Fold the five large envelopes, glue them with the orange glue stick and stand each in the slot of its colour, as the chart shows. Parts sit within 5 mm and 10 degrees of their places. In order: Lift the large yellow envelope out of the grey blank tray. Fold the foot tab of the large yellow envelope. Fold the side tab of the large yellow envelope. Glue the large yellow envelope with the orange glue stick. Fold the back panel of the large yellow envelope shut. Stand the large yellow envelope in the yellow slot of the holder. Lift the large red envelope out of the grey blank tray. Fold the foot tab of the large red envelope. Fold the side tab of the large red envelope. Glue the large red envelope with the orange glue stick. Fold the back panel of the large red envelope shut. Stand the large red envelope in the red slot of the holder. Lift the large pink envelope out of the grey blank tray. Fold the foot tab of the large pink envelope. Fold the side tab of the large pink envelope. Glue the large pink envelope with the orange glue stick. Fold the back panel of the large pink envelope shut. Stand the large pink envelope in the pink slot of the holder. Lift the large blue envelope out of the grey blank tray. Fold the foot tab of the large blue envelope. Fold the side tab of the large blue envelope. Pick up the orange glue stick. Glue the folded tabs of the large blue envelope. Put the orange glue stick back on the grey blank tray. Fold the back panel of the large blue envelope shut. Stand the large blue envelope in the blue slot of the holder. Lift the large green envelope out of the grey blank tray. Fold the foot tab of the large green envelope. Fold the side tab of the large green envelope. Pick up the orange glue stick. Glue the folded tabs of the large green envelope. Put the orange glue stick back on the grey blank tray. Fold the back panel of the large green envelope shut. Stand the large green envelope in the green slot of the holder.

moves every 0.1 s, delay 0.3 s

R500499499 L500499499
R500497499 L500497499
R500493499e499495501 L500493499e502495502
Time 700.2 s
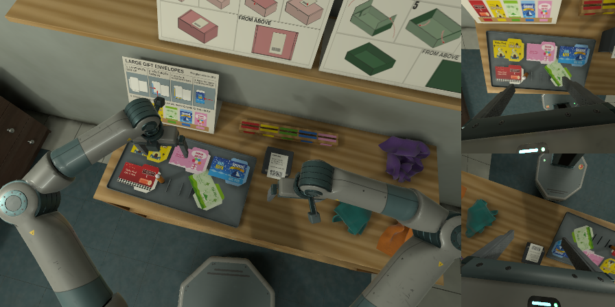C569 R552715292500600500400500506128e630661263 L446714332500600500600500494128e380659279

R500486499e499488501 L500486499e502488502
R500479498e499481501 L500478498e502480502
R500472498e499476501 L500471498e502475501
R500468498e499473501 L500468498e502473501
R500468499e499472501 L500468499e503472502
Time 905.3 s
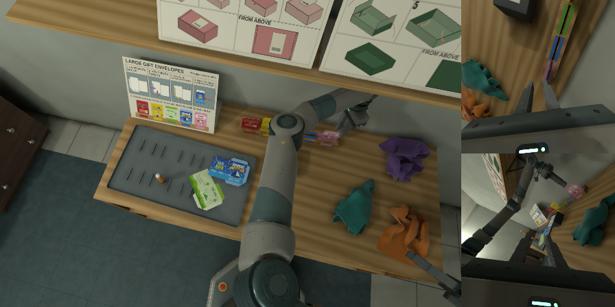C569 R646721250425510565529594518039e664723127 L618748369505599485471516594024e543676334

L501486465480456505500
L501485465479457506500
L500485464477458508500
L499484465476459509500
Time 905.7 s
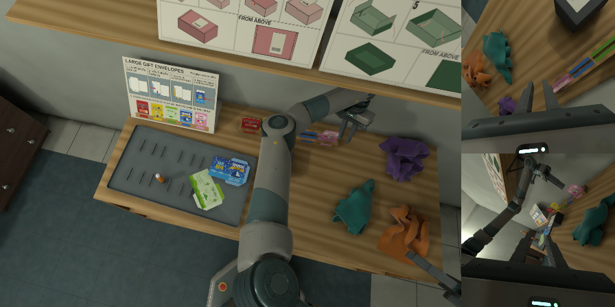C569 R646721250425510565529594518039e664723127 L619744359513595472428529564024e538679334

L498484464474460511500
L496484464473461512500
L495483464472463513500
L494482463470465513500
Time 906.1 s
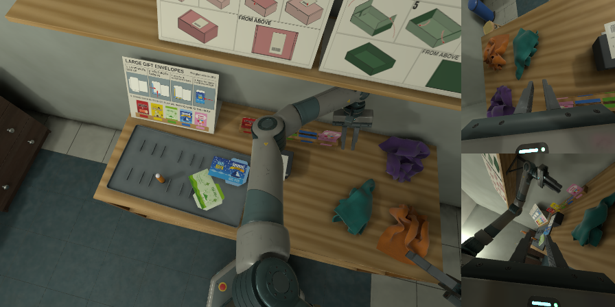C569 R646721250425510565529594518039e664723127 L620739348523587457406532515024e531681334

L493481463468466514500
L492481463467468515500
L491480463465470516500
L490479463464473517500
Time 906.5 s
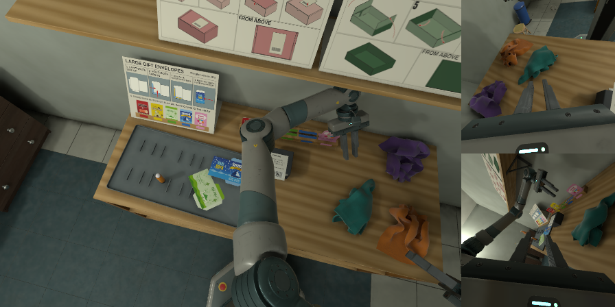C569 R646721250425510565529594518039e664723127 L618734336533575443407515467024e522684334

L488479463462475517500
L486478462461478518500
L484477462460480518500
L483477462459483518500e469512490
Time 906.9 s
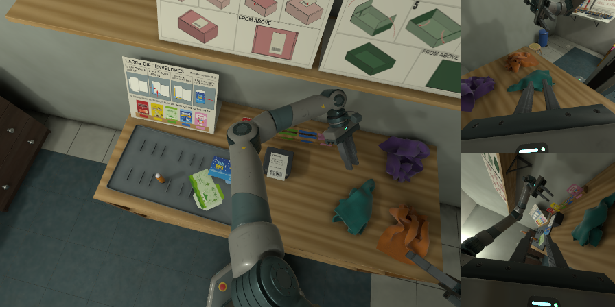C569 R646721250425510565529594518039e664723128 L615728324543557430424480438024e512687333

L481476463457485518500
L479476463456488518500
L478475463455492517500
L476474464455495516500
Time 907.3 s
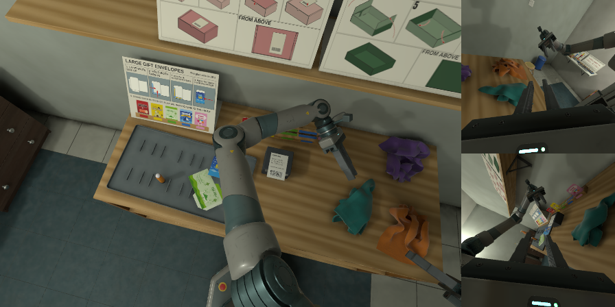C569 R646721250425510565529594518039e664723128 L610721312551532420447439441024e501690330

L474474464454497515500
L477477470461498513500
L485485480474499508500
hold
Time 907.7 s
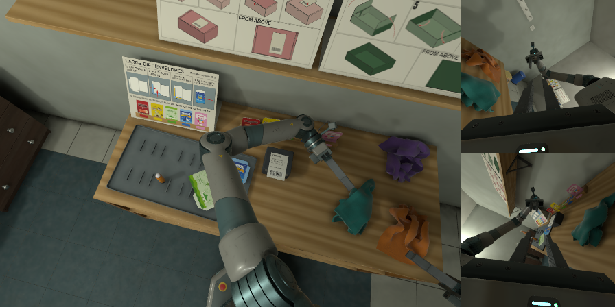C569 R646721250425510565529594518039e664723128 L603713300556501417467409477024e490693326

hold
L499498498
hold
hold
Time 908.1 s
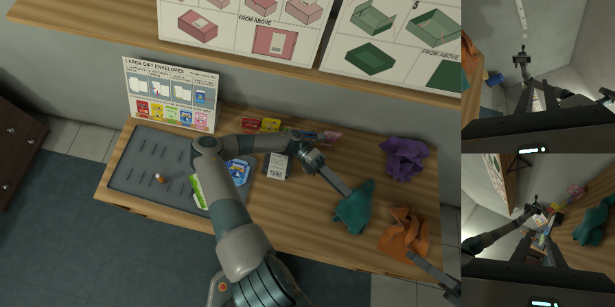C569 R646721250425510565529594518039e664723128 L599709295558483421476403503024e482694323

B500501504
B500502512
B499504521
B499506530
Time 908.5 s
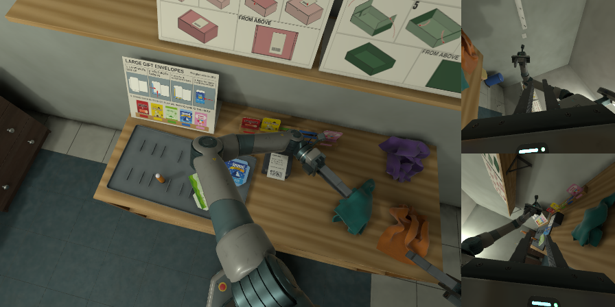C569 R646721250425510565529594518039e664723128 L598709295558482421475403504024e482694323

B499508538
B499509546
B498511553
B498512560
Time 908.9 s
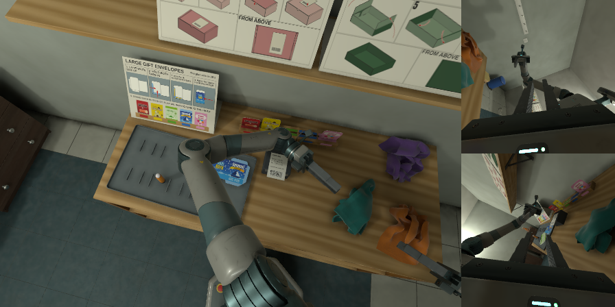C569 R639721259420510559527594520039e665723136 L588709300564482425475403502024e472694321

B497513566
B497513571
B497514575
L500499498 B497515578
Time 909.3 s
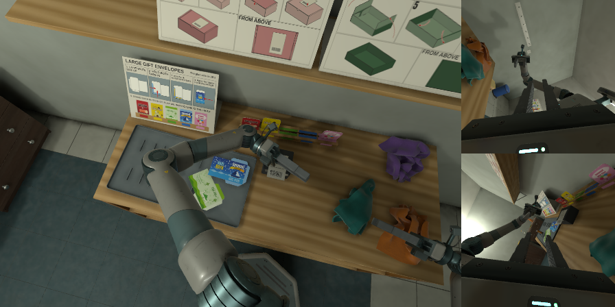C569 R619721278411510545523594524039e666723160 L563709310575482437475403498024e447694311

B497516580
B497516581
B497516581
B497516580
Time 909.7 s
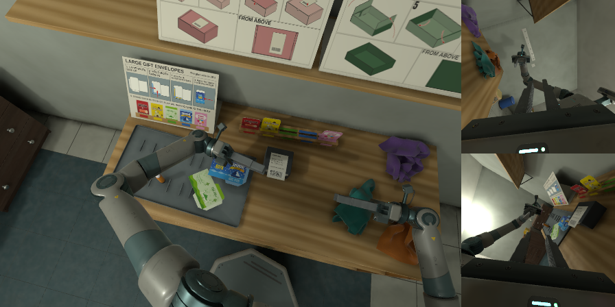C569 R588721298403510523517594529039e662723193 L526709316588482456476403492024e413694291

B497515577
B497514574
B497514570
B497513565
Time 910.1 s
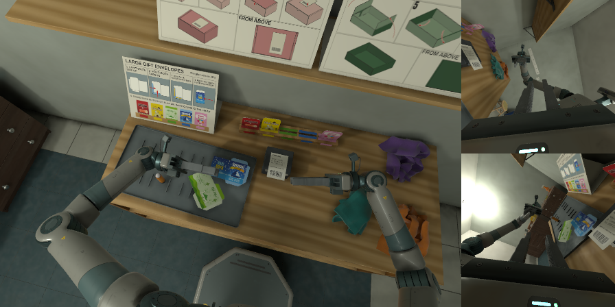C569 R551721311401510499510594532039e648723227 L486709313596482479479403487024e383694261

B498511559
B498510552
B499509545
B499507537
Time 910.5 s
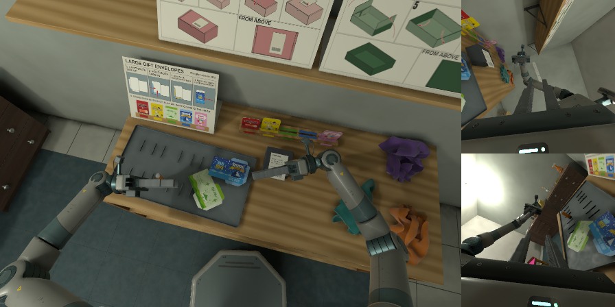C569 R518721314403510478503594534039e630723253 L454709302598482499482403483024e364694230

B499505528
B499504519
B500502510
hold
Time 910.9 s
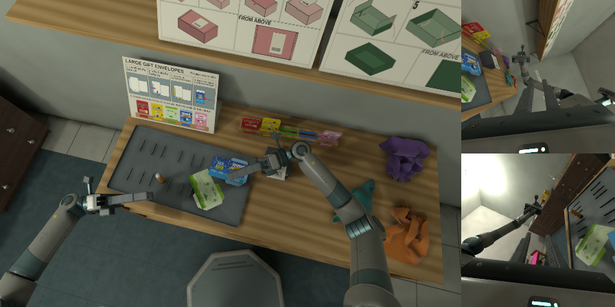C569 R498721312406510466498594534039e615723268 L436709293598482512485403480024e355694207

hold
hold
hold
hold
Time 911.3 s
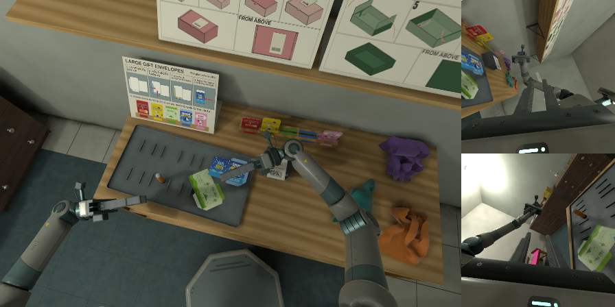C569 R494721312407510464497594534039e611723271 L432709291597482514485403480024e353694201

R497517507510499489519
R495535516520497479538
R494548524527495470500
R494552528529493467518
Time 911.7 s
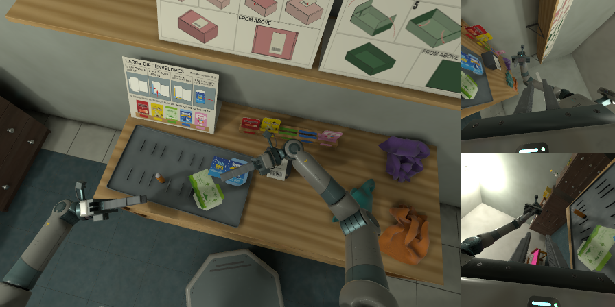C569 R494721312407511464498594534040e611723271 L433709291597482514485403480024e353694201

R495553529529492465500
R497552530529491465515
R498551530528489464500
R499549530527487464503
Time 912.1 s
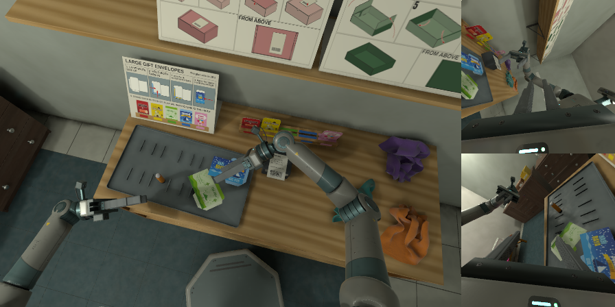C569 R491737319419549467522577560095e608715281 L433709291597482514485403480024e353694201

R500548531525486463500
R500547531523485462500
R501545531522484462500
R501541530519484463500
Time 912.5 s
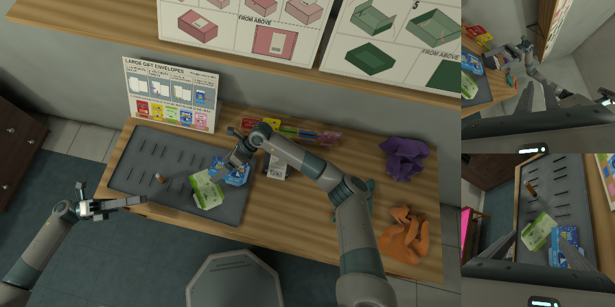C569 R490754329450584479537543583113e597705295 L433709291597482514485403480024e353694201

R502527521514488473500
R502513512
hold
hold
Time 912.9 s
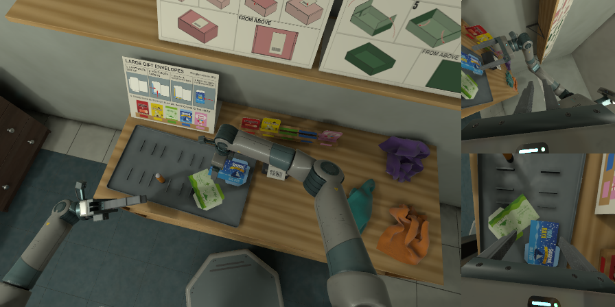C569 R489769339491599495531507595113e575696304 L432709291597482514485403480024e353694201

hold
hold
hold
R500499498
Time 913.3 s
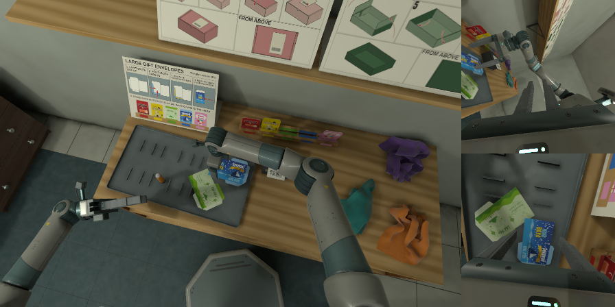C569 R490771341500600500528500596113e567694305 L433709291597482514485403480024e353694201

R500500498
R500500498
hold
hold
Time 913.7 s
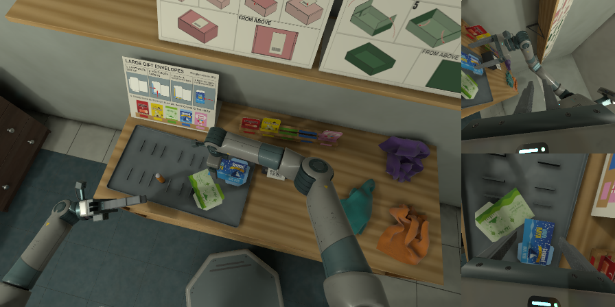C569 R490771341500600500528500596113e567694305 L432709291597482514485403480024e353694201

hold
R502510499
R503521498
R503527498
R502525499
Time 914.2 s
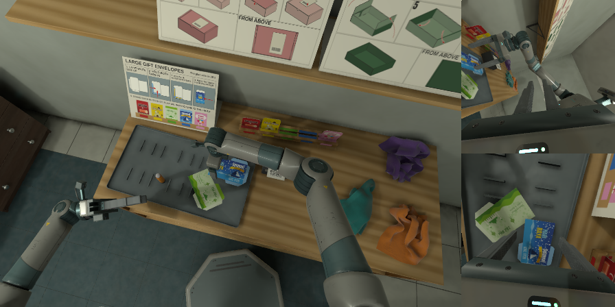C569 R489772341500600500528500596113e567695305 L433709291597482514485403480024e353694201

R502522499
R502518499
R502512499
hold
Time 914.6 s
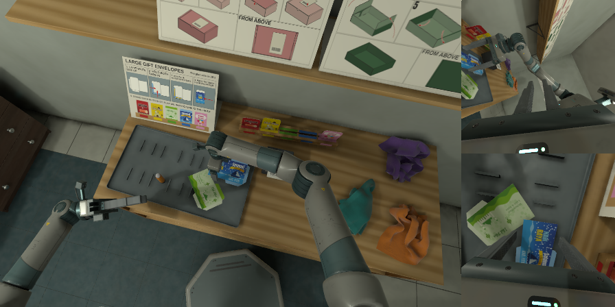C569 R490780341500600500528500596113e566698303 L433709291597482514485403480024e353694201

hold
hold
R501499499500500499478
hold
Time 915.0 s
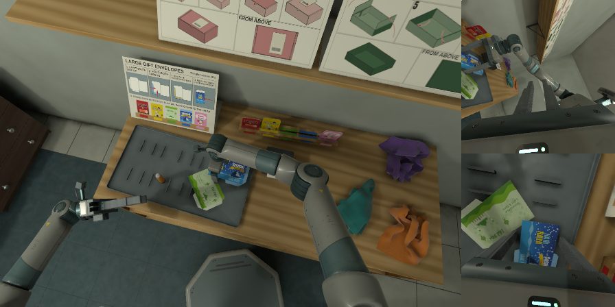C569 R490784341500600500528500596113e565700302 L433709291597482514485403480024e353694201

hold
hold
hold
hold
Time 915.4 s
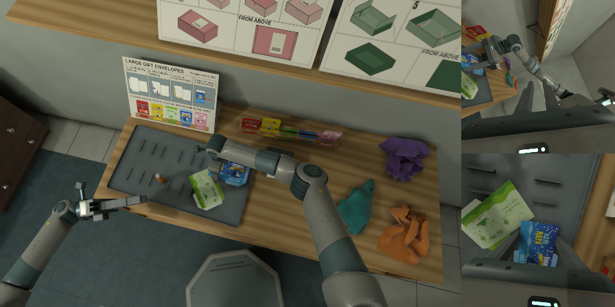C569 R490784341501600500528500596094e564700302 L433709291597482514485403480024e353694201

hold
hold
R501499500
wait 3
R502485498500500502500
R502471496498500504500
R503459490491501511500
R503454482483502519500e535498500
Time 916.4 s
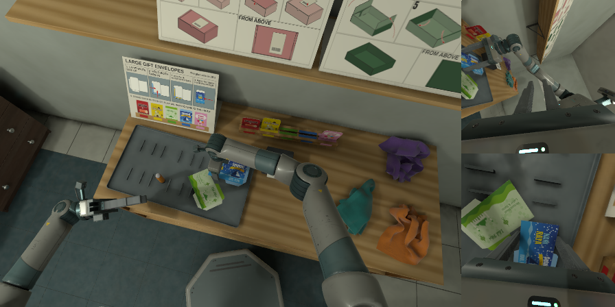C569 R490784341501600500528500596094e564700302 L433709291597482514485403480024e353694201

R504451475475502527500
R504447471470502532500
R504444470468502535500
R505441470467503536500 L504499499
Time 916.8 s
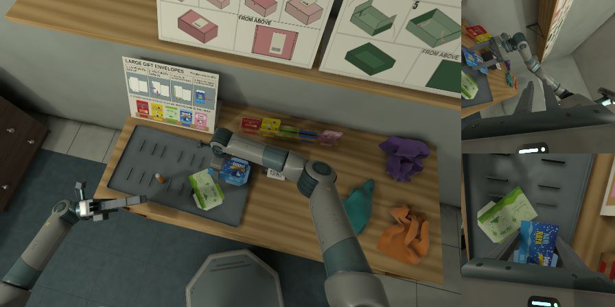C569 R491774338491599492528510595094e572697304 L432709291597482514485403480024e353694201

R505440470467503536500 L520500497502499496500
R507438471466502536500 L539502495505499492500
R508438472466501536500 L553503493506498489500
R510436473466501536500 L559503492507498488500
